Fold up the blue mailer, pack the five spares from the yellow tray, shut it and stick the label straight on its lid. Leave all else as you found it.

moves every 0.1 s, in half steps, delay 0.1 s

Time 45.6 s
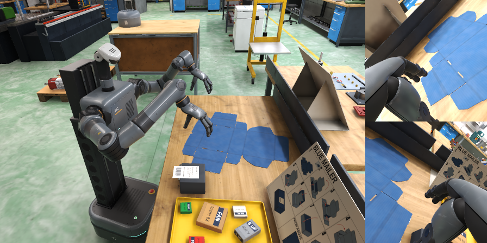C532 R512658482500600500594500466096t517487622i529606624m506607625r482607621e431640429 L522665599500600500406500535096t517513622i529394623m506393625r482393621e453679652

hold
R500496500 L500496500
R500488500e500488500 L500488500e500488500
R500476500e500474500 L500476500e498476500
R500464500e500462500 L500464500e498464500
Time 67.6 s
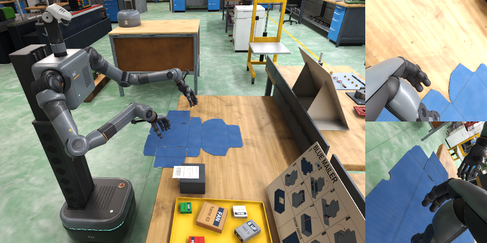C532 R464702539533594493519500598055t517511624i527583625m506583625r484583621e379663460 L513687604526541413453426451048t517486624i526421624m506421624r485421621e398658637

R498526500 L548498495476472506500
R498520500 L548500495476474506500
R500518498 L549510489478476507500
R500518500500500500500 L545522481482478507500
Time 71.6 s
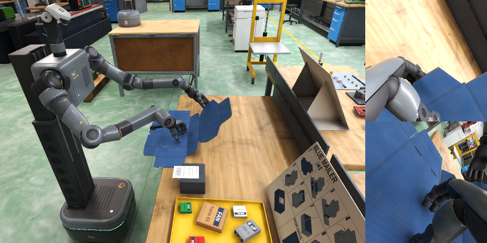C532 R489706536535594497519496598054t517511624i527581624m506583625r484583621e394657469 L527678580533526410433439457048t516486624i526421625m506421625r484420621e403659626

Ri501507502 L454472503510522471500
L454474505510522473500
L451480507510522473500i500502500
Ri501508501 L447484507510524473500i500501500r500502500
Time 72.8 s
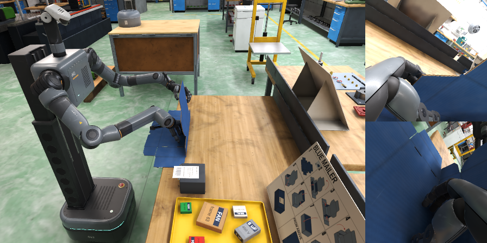C532 R489706536535594497519496598054t517511624i527581625m506583625r484583621e394657469 L492670584509532406401496489048t516486624i526421625m506421625r484420621e377663648

hold
hold
Ri501511500
R498530498 L508504499500500504500t500503500i500497500m500497500r500501500
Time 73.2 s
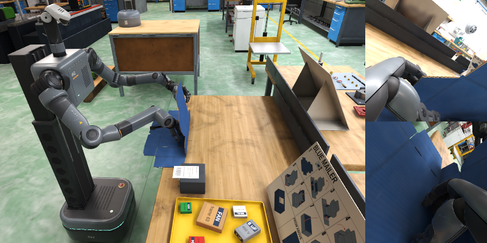C532 R489706536535594497519496598054t517511624i527581625m506583625r484583621e394657469 L492670584509532406401496490048t516486624i526421625m506421625r485421621e377663648

R498530498496500504500 L520504497497496508500t500507500i501493500m500493500r500495500
R498532498498500504500i501512500 L534502496497490514500r499494500
R498532500498502502500 L551502493495484520500r499494500
R498534500498502502500 L563504492492480526500r500497500
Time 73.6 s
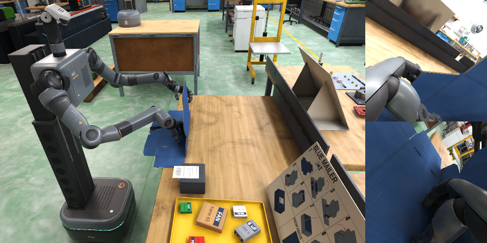C532 R489706536535593498519495598054t516511624i527582625m506583625r484583621e394658468 L498669583512530405402488484061t516492624i527415625m506414625r484414621e381663646

L569510493492476530500
Rt501499500 L569514495492476530500
L567518492492476530500
L565522492490476531500
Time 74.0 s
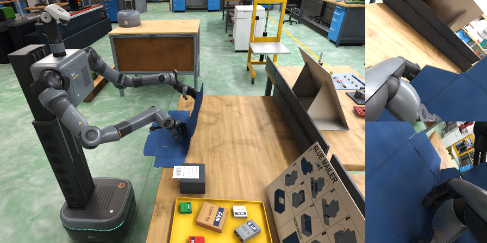C532 R488706536536593498519494598057t516511624i527585625m506583625r484583621e393658468 L511671581521528406411466470062t516492624i527414625m506414625r484412621e391662638

Ri501508500 L563528494488476531500r500501500
Rt502499500i501507500 L558534498488476529500
L556536498488478529500r500501500
Ri501506500 L552534499490480529500
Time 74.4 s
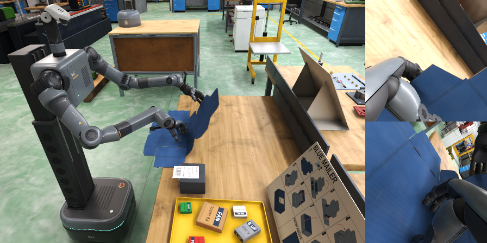C532 R489706536536593499519494598057t516511624i527585625m506583625r484583621e393658468 L523676580530525408426445461062t516493624i527414625m506414625r484413621e401660629

Rt502499500 L543526517499490520500
Ri501506500 L531516540507500509500
Rt503499500i500505500 L520506561516510499500
L509500571523520491500
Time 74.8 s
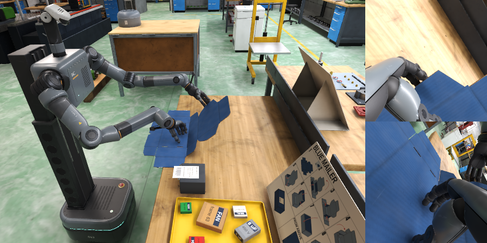C532 R489706536536593499519494598057t516510623i527585625m506583625r484583621e393658468 L529679587529531410431441457062t516493624i527414625m506414625r484414621e408654628

Ri500505500 L502504562527524488500
R498532498496500504500i500504500 L499512544527524488500
L496520526527524490500
Rt503501500 L495524516527524490500
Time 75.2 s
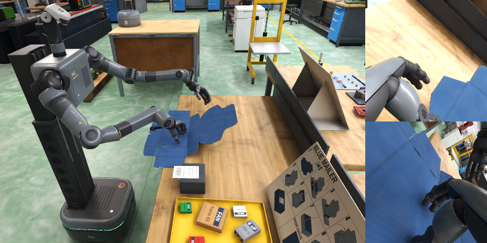C532 R489706536535593499519494598057t516509623i527584625m506583625r484583621e394658468 L527681598517547413419456461062t516493624i527414625m506414625r484414621e409650633

L493526512525524488500
L491526511525524488500
Rt504501501i500503500 L491528511527524488500
R498532498 L491526509527526490500
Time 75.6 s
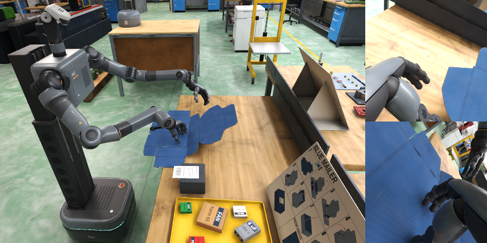C532 R489706536536593499519494598057t516510623i527584624m506583625r484583621e394658468 L524686600507562422409472469062t516493624i527414625m506414625r484414621e408649635

Rt504502501 L491526509527524490500
Ri500502500 L491526509525524488500
L491528509525524488500
Ri500502501 L491528509527524490500
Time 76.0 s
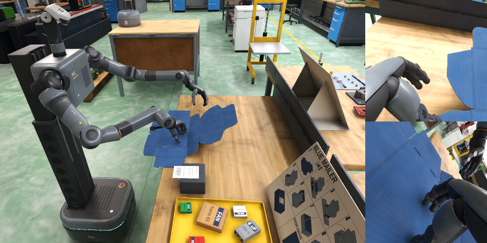C532 R489706536536593498519495598057t516510624i527584624m506583625r484583621e394658469 L521692603500576434403485482062t516493624i527414625m506414625r484414621e408648637

Ri500501501 L491526509527524490500
L491526509525524488500
Rt504503501 L491528509525524488500
L490528503527524490500
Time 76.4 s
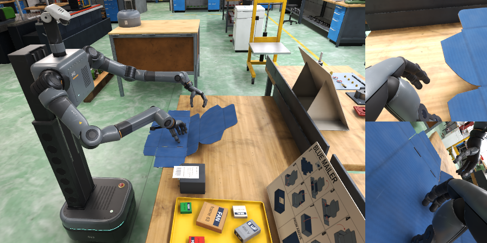C532 R489706536536593498519495598057t516509624i527584625m506583625r484583621e394658469 L518697605498587451400496498062t516493624i527414625m506414625r484414621e406649639

L487528479528518494500
Rt503502500i500500501 L485530455526510496500
Rt501510499i500495500m500497500 L487532451518504497500
Rt502519497i499489499m500494499 L493526461510500499500
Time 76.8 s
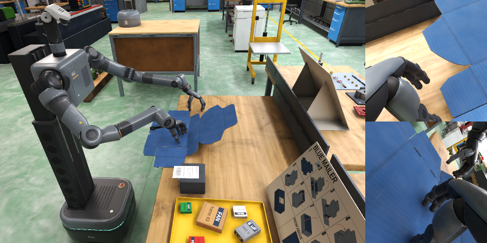C532 R489706536536593499519494598057t516510624i527584625m506582625r484583621e394658469 L514703599498594467400500507062t516493624i527414625m506414625r484414621e404652638

Rt502525496i499485498m500493499 L499516482
Rt502516498i499489499m500497499
Rt501501500i500494500m500501500
Rt499481502i500503501m500506501r500499500
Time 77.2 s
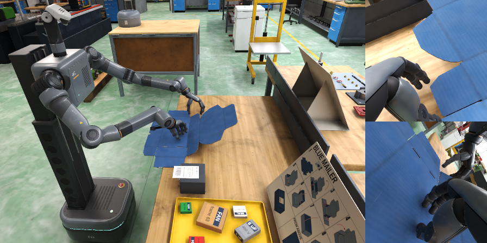C532 R489707538536593500519493598032t518530621i526579624m506577624r484583621e394658469 L513704597498595469400500507062t516493624i527414625m506414625r484414621e404653637

Rt499481502i500505501m500506501r500500499
Rt499480502i500505501r500500499 L504504498
Rt500482501i500504501r500501500 L506506498
Rt501483501i500504501 L508508497
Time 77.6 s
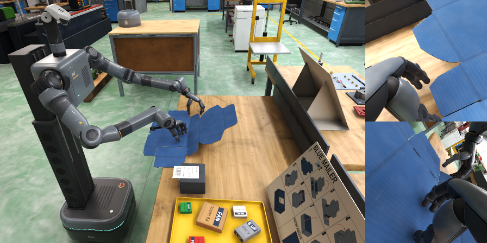C532 R489706537536593499519494598051t515515623i527581624m506583624r484583620e394658469 L513704597498595469400501507062t516493624i527414625m506414625r484414621e404653637

Rt502486500 L506508496
Ri500504501
Rt503494500
Rt503497500
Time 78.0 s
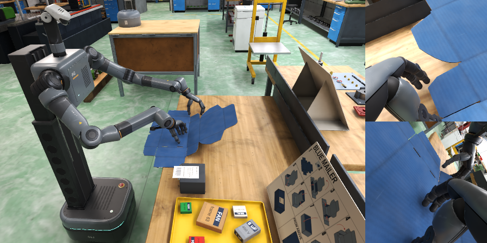C532 R489706537536593499519493598062t515504623i527583625m506583624r484584621e394658469 L514705596498595469400501507062t516493624i527414625m506414625r484414621e404653636

Rt503499500
Rt503501500 L492506497
Rt504502500 L477508490
R498532496t504503501 L466496492492500501500e470508530
Rt504504501 L464478498482500503500
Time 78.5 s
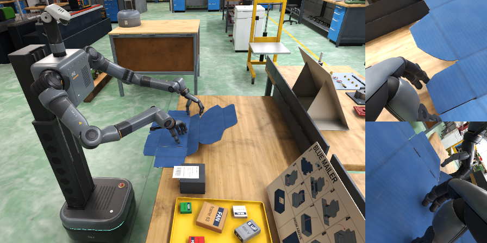C532 R489706536536593500519493598062t516505623i527584625m506583624r484584621e394658468 L510705595498595468400501507062t516493624i527414625m506414625r484414621e400654640

Rt504505501i500502500 L454466499484500503500
Rt504506500 L444462492492500501500
Rt504507500 L444466474496502502500i500502500
Rt504508500 L449472458
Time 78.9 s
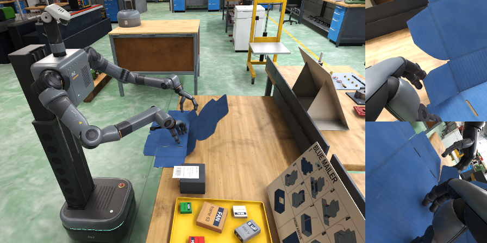C532 R489706536535594499519494598061t516505623i527584625m506583624r484584621e394658469 L498696594498592460400501506063t516493624i527413625m506414625r484414621e390656648

Rt504508500i500501500 L468480442i500503500
R498532496t505509500 L491490427
Rt505509500 L515504421
R498532498t505510500 L531516426
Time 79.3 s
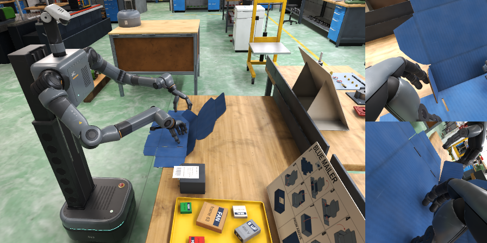C532 R489706536535593499519494598060t516507623i527585624m506583624r484584621e394657468 L492692580497591459400500507062t516493624i527415625m506414625r484414621e391659643

Ri500499500 L536524442
Rt505510500i500498500 L533526460
Rt505511501i500497501 L523520480
Li500499500
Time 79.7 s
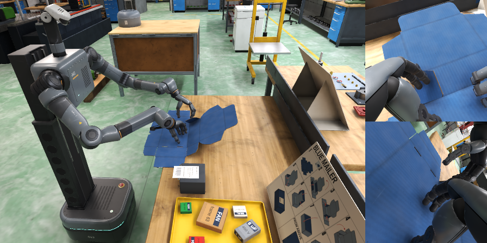C532 R489706536535594498519495598060t516508623i527586624m506583624r484584621e394657468 L498696569497591459400500507061t516493624i527416625m506414625r484414621e397659635

Rt505511500i500496501 L506506498
Rt505511500
hold
Ri500496500 Li500498500
